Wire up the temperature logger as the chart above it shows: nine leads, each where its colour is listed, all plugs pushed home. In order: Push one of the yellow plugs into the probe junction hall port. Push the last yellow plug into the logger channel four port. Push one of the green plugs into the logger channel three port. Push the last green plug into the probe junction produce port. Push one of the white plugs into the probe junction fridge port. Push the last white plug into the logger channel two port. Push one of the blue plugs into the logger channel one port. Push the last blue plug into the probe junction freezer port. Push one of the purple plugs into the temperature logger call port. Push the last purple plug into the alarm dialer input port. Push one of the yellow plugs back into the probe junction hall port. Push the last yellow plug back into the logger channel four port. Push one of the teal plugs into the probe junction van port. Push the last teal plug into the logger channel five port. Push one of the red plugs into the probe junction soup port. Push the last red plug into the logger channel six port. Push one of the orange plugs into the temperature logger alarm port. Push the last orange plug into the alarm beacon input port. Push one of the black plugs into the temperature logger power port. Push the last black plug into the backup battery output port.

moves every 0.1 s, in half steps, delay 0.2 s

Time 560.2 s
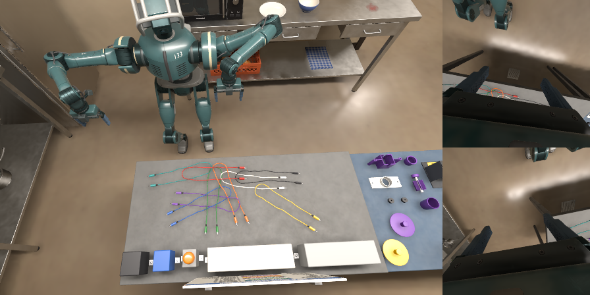C564 R340735401500600499600500505110e298692462 L506729431500600501600500505110e554669487

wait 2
L502500499500496500500
L505500497498490501500
L510500494496484501500e501502511
L514500493494478500500e500500515
L519500491493472502500e501502521
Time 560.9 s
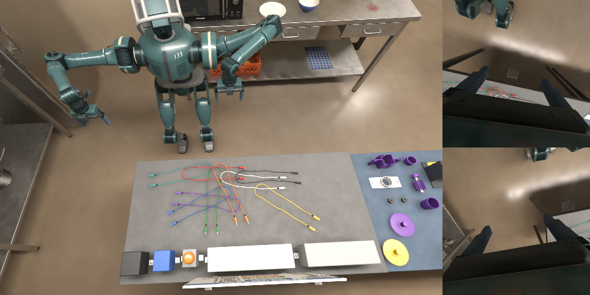C564 R340735401500600499600500505110e298692462 L507729430500600499599500511110e555670488

L522500487493466504500e503506521
L524500486491460504500e502506523
L528500487488456505500e501508527
L531502485488452507500e504512532
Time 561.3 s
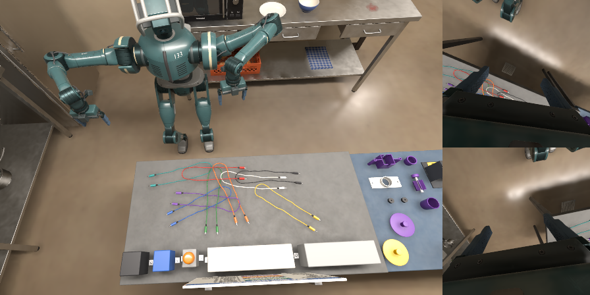C564 R340735401500600499600500505110e298692462 L511729428499600494594503534110e555670493

L533502484487446509500e505516530
L536504482487442511500
L538504483488442513500
L538506483488438515500e506524533
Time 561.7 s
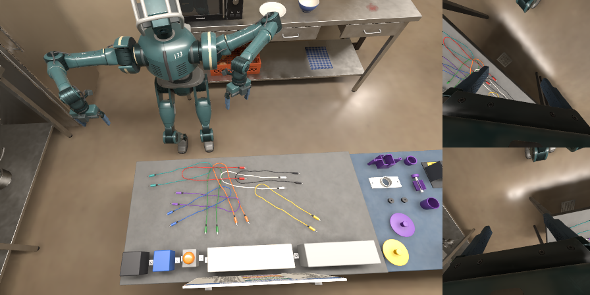C564 R340735401500600499600500505110e298692462 L518730425497599484574513566110e556674500

L538508483487436517500e506528531
L538510483486436521500e505532530
L536512482488436524500e505534528
L534514482488436524500e506538524
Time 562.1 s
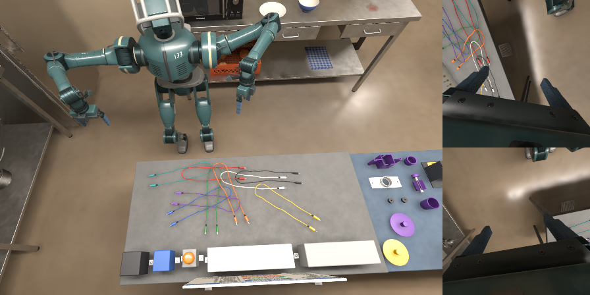C564 R340735401500600499600500505110e298692462 L526731421494596472534528590110e557679506

L530516481489438526500e505538520
L526518480489440528500e504538516
L524518479490440530500e505540514
L520518478490444530500e505542512
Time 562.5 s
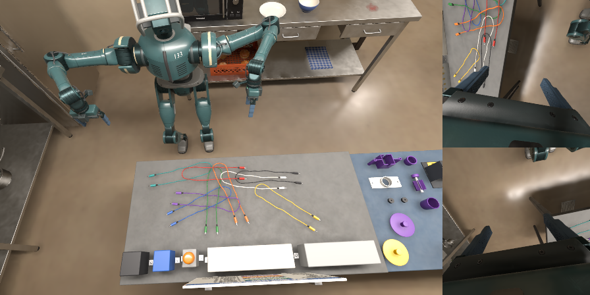C564 R340735401500600499600500505110e298692462 L532735417492592461485538591110e558688511

L516520477492448531500e505540505
L510520476492450531500e504536501
L509520475494452531500e504536499
L504520476494456531500e504534501
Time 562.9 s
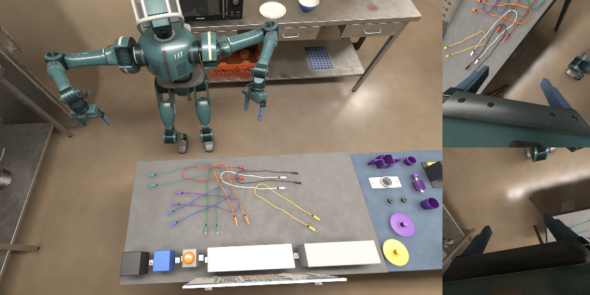C564 R340735401500600499600500505110e298692462 L536739412489587451443535575110e559696512

L502518476494460531500e503532495
L500516477495464528500e503528495
Re501502498 L499514479497468526500e502526492
Re501502498 L497514481498472524500e502524492
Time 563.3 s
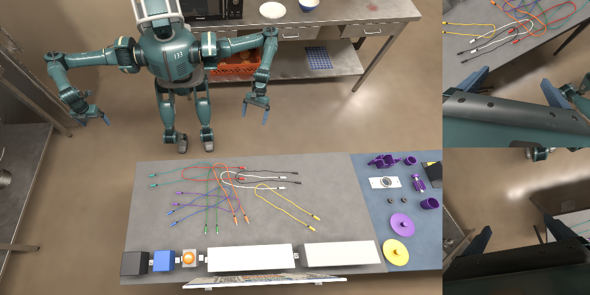C564 R340735401500600499600500505110e298692462 L536743408487582445420524555110e560701512

L497510481496474522500e500518492
L494510482497478520500e500518492
L496508484498482516500e502512494
L495506486498484514500e502508494
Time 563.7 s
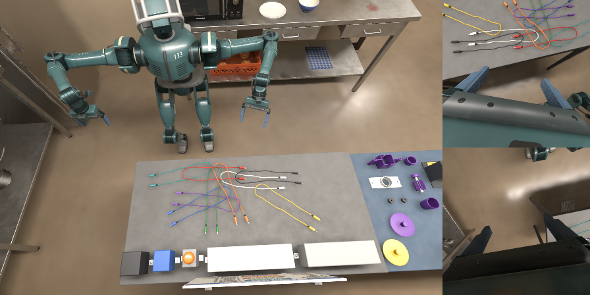C564 R340735401500600499600500505110e298692462 L535746403485578440407509535110e560707510

L496506491499488512500e500510494
L498504493500492508500e501512498
L499502496501496504500
L499500498499498502500
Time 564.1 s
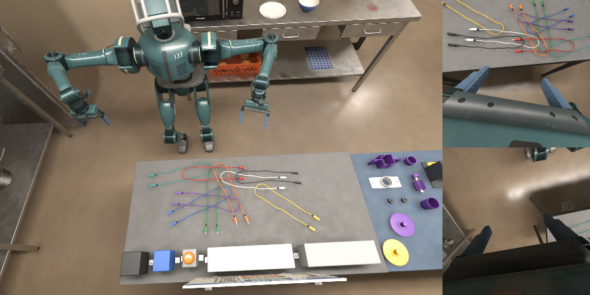C564 R340735401500600499600500505110e298692462 L535747401484577438403501526110e561709509

hold
hold
hold
B501501500
B503504500
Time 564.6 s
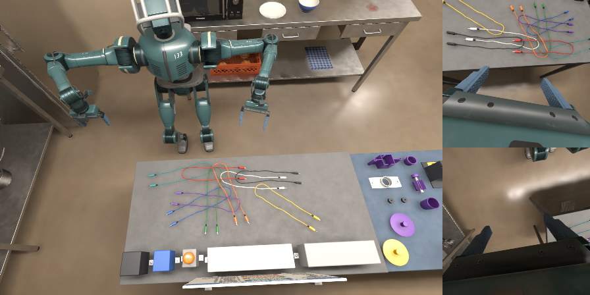C564 R340735401500600499600500505110e298692462 L534747401484576437403500525110e561709508

B506507500
L502502501 B509511499
B512515499
B514519499
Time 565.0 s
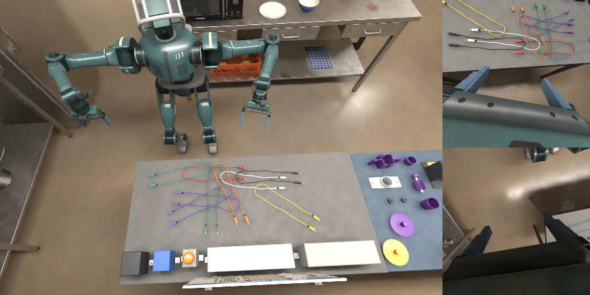C564 R342735399500600499600500505110e300692460 L537747399484576437403500525110e563709506

B517522499
B520526498
B522528498
B524531498
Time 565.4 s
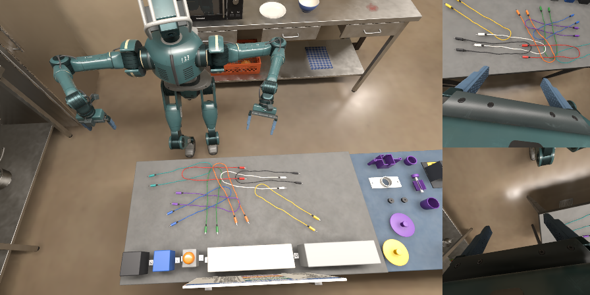C564 R351735393500600499600500505110e310692454 L546747392484576438403500526110e573709499

B525533498
B527535498
B529537498
B530538498
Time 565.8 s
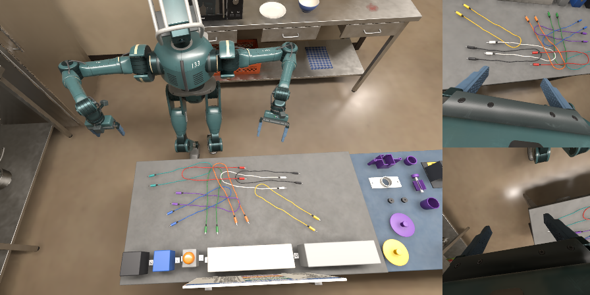C564 R365735383500600499600500504110e323692445 L560747381483576438404500526110e587709488

B531539498
B531540498
B531540498
B531540498
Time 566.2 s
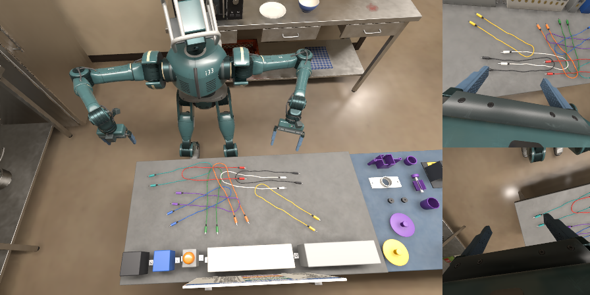C564 R381735372500600499600500504110e340692434 L576747368483576438404500527110e604709475

B531539497
B530538497
B529537498
B528536498
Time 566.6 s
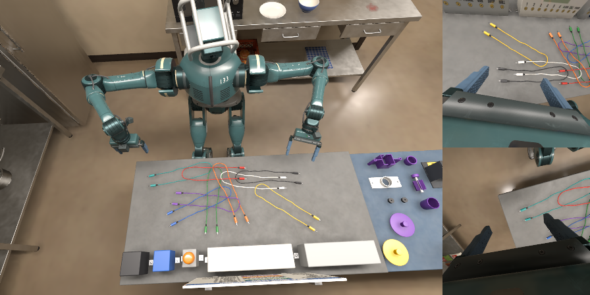C564 R397735360500600499600500503110e357692422 L592747355482576438404500528110e621709462

B526534498
B525531498
B523529499
B520526499
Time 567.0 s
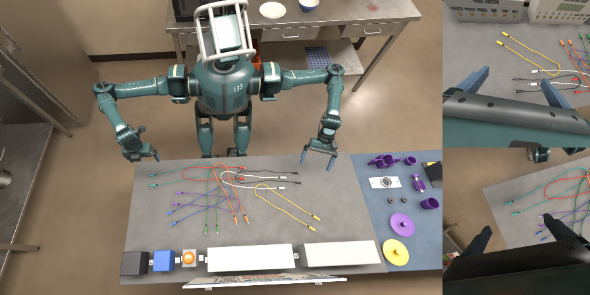C564 R412735349500600499600500502110e371692412 L606747343482576438404500528110e635709450

B517523499
B515519499
B513516499
B510512499
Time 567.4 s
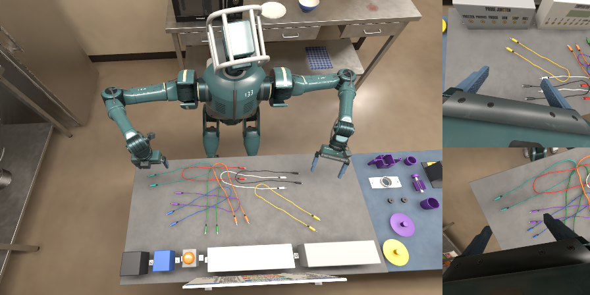C564 R422735342500600499600500502110e381692405 L616747335482576438404500528110e646709442

B507509499
hold
hold
hold
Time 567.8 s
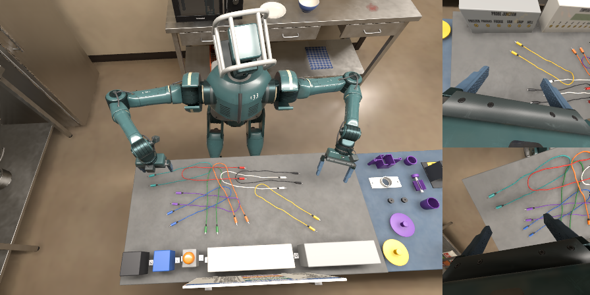C564 R425735339500600500600500502110e385692402 L620747332482576438404500529110e650709439

hold
hold
E499500
E486502
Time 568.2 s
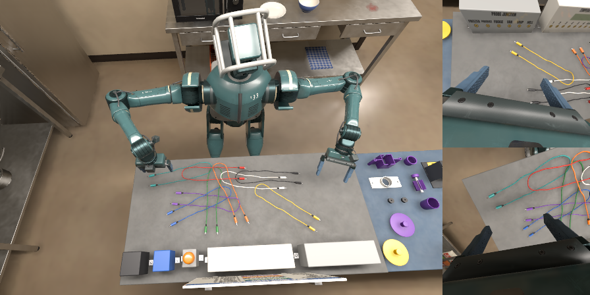C564 R425735339500600499600500502110e385692402 L620747332482576438404500529110e649709439

E466504
E450506
E453506
hold
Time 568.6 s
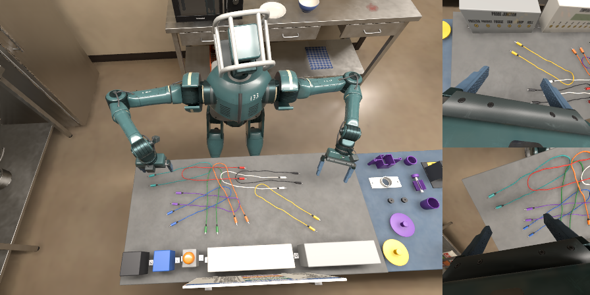C564 R425735339500600499600500502110e385692402 L620747332482576438404500529110e649709439

hold
hold
hold
hold
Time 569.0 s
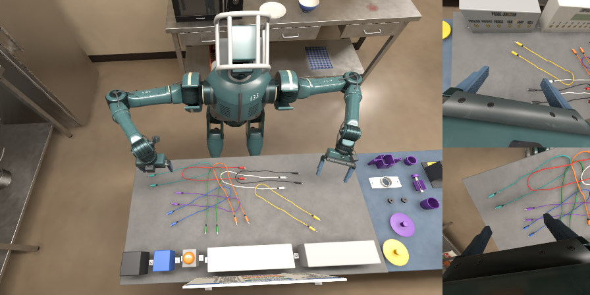C564 R425735339500600499600500502110e385692402 L620747332482576438404500529110e649709439

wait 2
R498502498504518500460 L500500500500500500460
R494506496510538500460 L502500500500500500460
R492510494514558498460 L502500500500500500460
R492512492518572496460 L502500500500500500460
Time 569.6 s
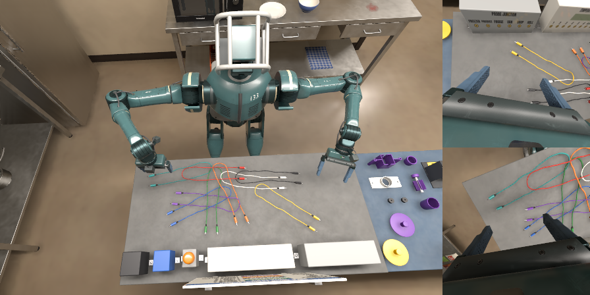C564 R425735339500600501600500493103e385692401 L620747332482576438404500529103e649709439

R490512490518580492460 L500500500500500500460
R490512490516578490460 L500500500500500500460
R490512492514578488460e498504504 L500500500500500500460
R490512492512580486460e496502512 L500500500500500500460
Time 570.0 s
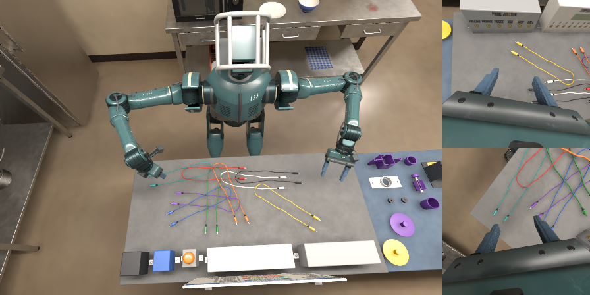C564 R423738337510599513579500439062e386692398 L620747332482576438404500529063e649709439

R490510490510580484500
R490510490508580482500
R488512492506580482500
R488512490502580482500
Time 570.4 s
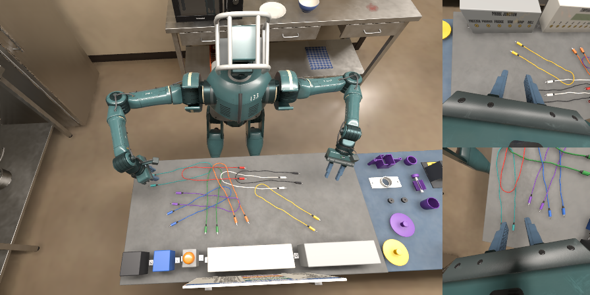C564 R421740335529595510532500405026e385694402 L620747332482576438404500529027e649709439

R490512490498580480500
R492512492496580480500
R490512492494580482500
R490512490492580482500
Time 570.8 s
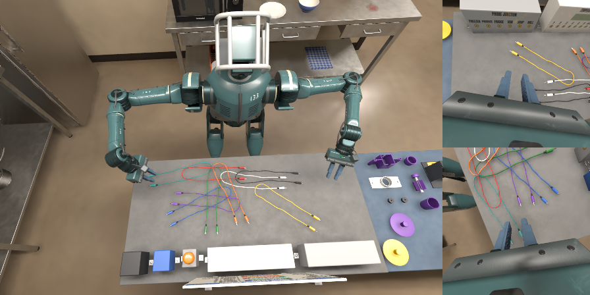C564 R419742333541591492481500402022e382699409 L620747332482576438404500529023e649709439

R490512490488580484500
R492510492486578486500e503540570
R492510492486574488500e507542558
R492508492486566490500e508532546
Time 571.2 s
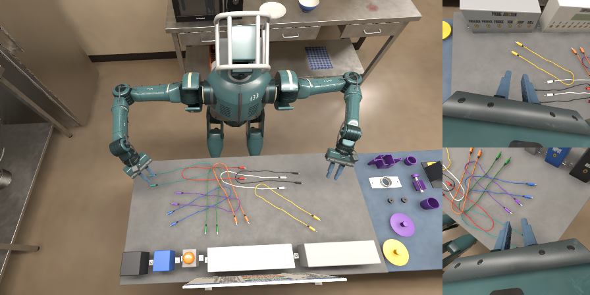C564 R416745331537583458425499433022e382709427 L620747332482576438404500529023e649709439

R494506494488552494500
R496506498492536496500
R498502498496518498500
hold
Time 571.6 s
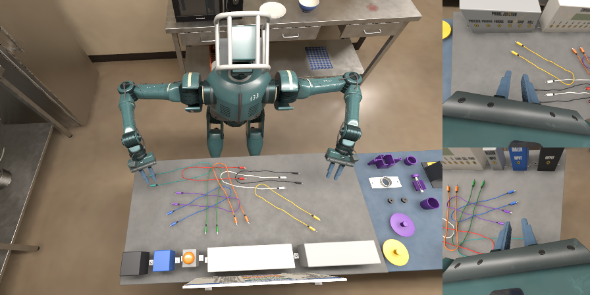C564 R415747330521577439406500467022e383714435 L620747332482576438404500529023e649709439

hold
R500500500500500500500
hold
L498502498500498500500
L494506492502486500500
L488514482502474500500
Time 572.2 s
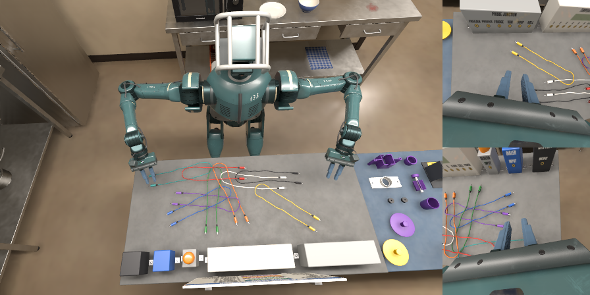C564 R415747330520576439405500469022e383714435 L620747332482576438404500529023e649709439

L474528462502460500500
L463542444502450502500
L453548432500442502500
L453552428500440502500
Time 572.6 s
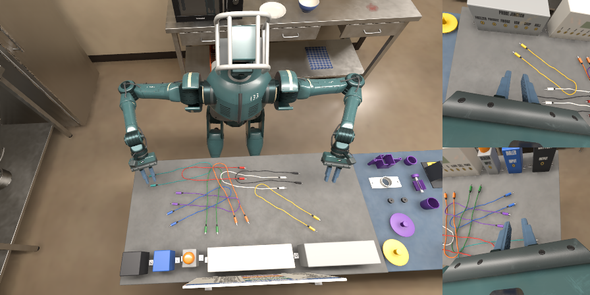C564 R415747330520576439405500469022e383714435 L616751326496577436400500507023e651706426

L451554424500438500500
L453556424502436500500e438490323
L453556422502436502500e418500333
L455556424500438502500
